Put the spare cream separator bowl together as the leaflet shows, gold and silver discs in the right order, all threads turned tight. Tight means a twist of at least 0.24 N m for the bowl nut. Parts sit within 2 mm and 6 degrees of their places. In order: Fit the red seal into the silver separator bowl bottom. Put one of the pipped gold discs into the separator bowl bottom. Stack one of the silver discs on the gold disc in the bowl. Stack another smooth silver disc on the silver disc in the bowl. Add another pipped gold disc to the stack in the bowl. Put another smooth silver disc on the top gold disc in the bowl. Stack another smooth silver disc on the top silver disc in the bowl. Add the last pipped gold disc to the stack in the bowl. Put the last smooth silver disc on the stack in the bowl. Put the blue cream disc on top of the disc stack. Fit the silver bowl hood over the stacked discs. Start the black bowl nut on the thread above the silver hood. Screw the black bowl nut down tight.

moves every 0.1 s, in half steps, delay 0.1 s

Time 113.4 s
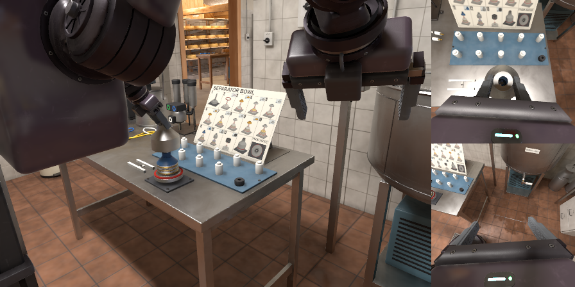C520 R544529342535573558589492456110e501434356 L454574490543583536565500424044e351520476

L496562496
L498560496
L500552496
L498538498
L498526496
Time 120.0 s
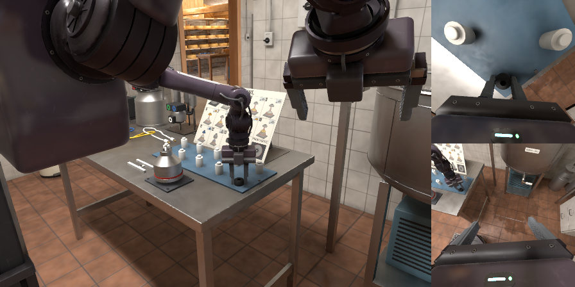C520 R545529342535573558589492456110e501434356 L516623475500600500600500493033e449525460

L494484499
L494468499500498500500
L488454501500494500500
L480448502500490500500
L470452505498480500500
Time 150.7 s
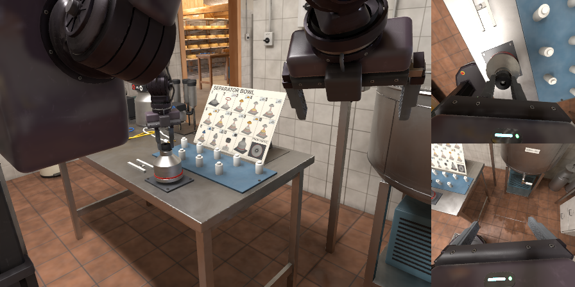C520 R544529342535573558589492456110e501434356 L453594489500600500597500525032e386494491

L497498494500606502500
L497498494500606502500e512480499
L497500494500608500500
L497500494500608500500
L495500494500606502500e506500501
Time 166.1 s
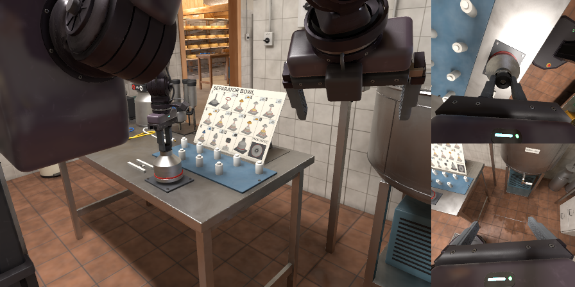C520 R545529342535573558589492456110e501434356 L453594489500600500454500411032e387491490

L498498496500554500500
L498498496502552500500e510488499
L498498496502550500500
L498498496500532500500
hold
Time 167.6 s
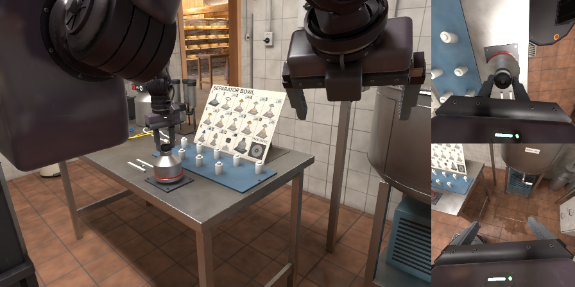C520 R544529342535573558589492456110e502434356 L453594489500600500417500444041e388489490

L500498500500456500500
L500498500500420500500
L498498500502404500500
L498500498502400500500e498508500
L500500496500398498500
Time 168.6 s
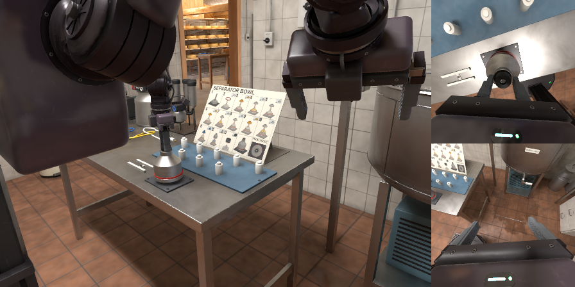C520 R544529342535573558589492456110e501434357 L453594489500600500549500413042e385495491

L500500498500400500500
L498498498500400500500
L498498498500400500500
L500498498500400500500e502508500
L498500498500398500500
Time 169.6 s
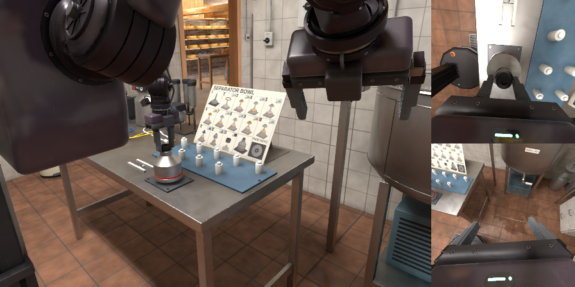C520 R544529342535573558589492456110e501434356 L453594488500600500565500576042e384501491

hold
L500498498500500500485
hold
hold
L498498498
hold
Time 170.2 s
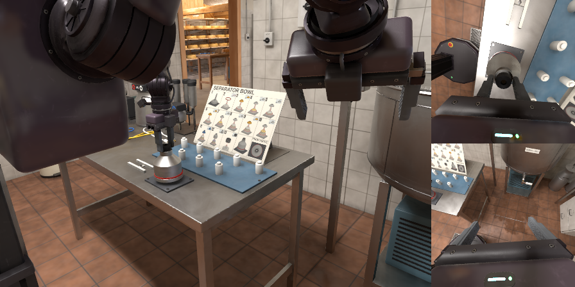C520 R544529342535573558589492456110e501434356 L453594488500600500558500581042e384501491

hold
L496498496500508500500
L498498496500540500500
L498498496500568500493
L498498498500550500504
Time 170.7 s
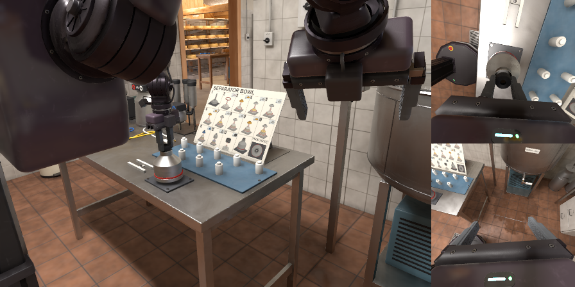C520 R545529342535573558589492456110e501434356 L453594489500600500568500573032e384501491

L498498498500518500500
hold
hold
hold
hold
L498498498500524500500
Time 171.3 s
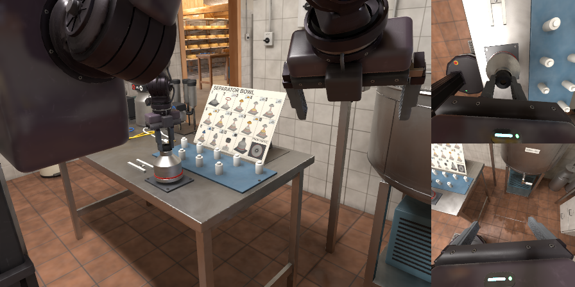C520 R544529342535573558589492456110e501434356 L453594489500600500583500556032e384501491

L498498498500546500500
L498498498500554500500
L498498498500556500500e504486502
L498498496500556500500
L498498498500478500490
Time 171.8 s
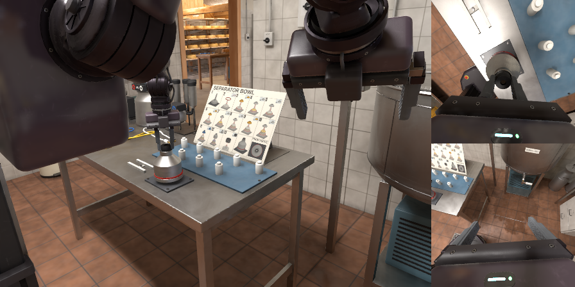C520 R544529342535573558589492456110e502434356 L453594489500600500598500517034e384499491

hold
hold
hold
hold
L498498500500524500500
L498498500500548500500
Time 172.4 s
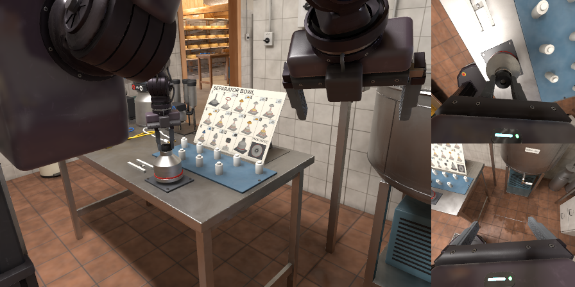C520 R544529342535573558589492456110e502433356 L453594489500600500595500531032e384500491

L498498498500562500500
L500498496502560500500
L498500496500538500500
hold
L498500500500502500504
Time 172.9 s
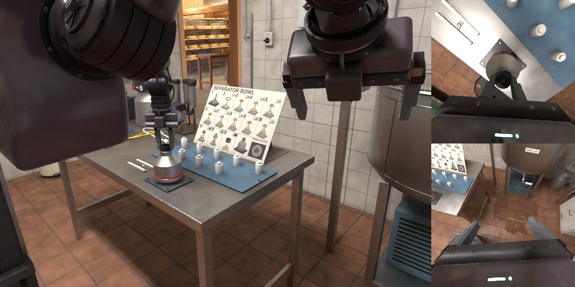C520 R544529342535573558589492456110e502433356 L453594489500600500599500487032e384499491

hold
hold
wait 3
L498500500500512500500
L498500500500524500500
L498500498500528500500
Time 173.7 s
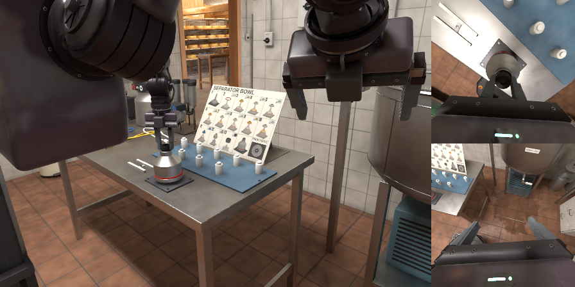C520 R544529342535573558589492456110e502433356 L453594489500600500599500484032e384499491

L498498498500492500500
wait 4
L498498500500498500528
hold
hold
hold
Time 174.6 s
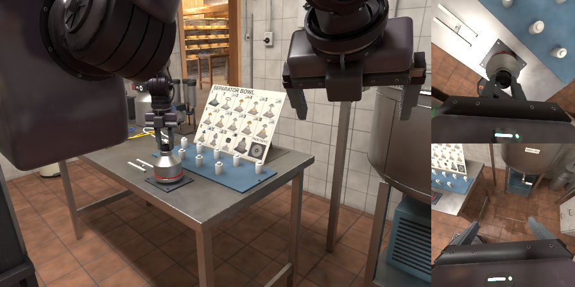C520 R544529342535573558589492456110e502433356 L453594489500600500598500482032e384499491

hold
hold
hold
L500500496
L500494496
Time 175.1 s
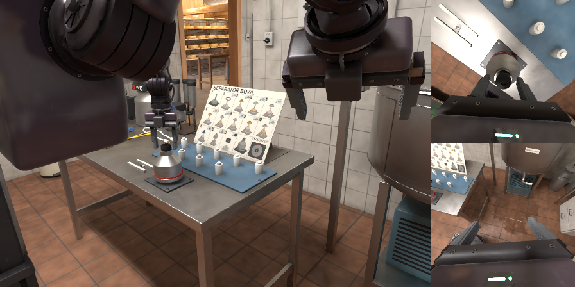C520 R544529342535573558589492456110e502433356 L453594489500600499599500483060e384499491

L500480498
L498464500e498480498
Re500500502 L494446503e494460497
L485438512504496498500e481454494
L473452527511486493500e461468490
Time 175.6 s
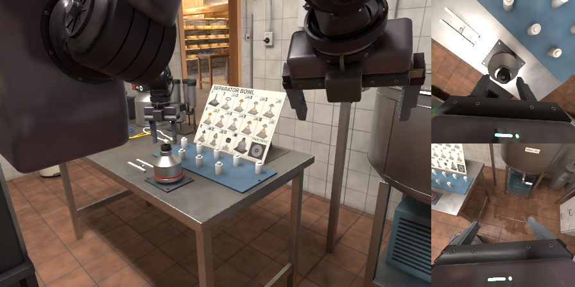C520 R544529342535573558589492456110e501434356 L453587489500600500599500483060e383494490

L462472538517478488500e436488485
L455480549519474486500
L452482554521474486500
L452482554521474488500
L453484550519474488500
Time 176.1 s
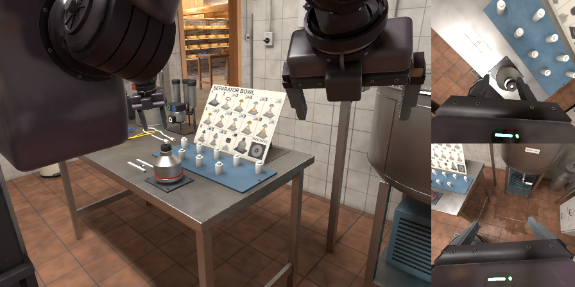C520 R544529342535573558589492456110e502434356 L443578501509598516599490502060e365492486

L455484547519474488500
L460484541517478490500
L471488529513486492500
L484492516508492495500
L492496505
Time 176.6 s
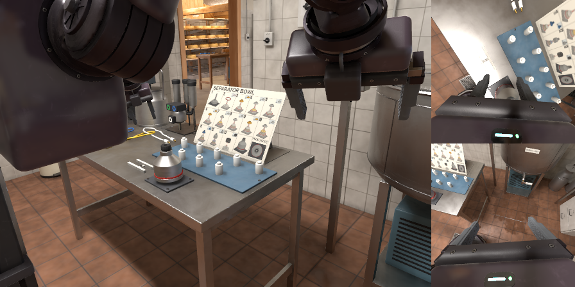C520 R544529342535573558589492456110e502434356 L431574513514593533595478520060e350497478

hold
hold
L500498498
hold
hold
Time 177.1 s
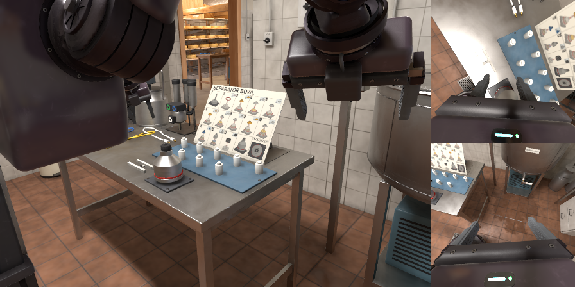C520 R544529342535573558589492456110e502434356 L431574514514593535595477522060e349497478

hold
hold
hold
hold
hold
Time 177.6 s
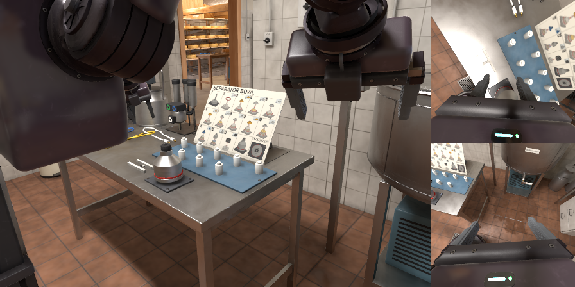C520 R544529342535573558589492456110e502434356 L431574514514593535595477522060e349497478

done
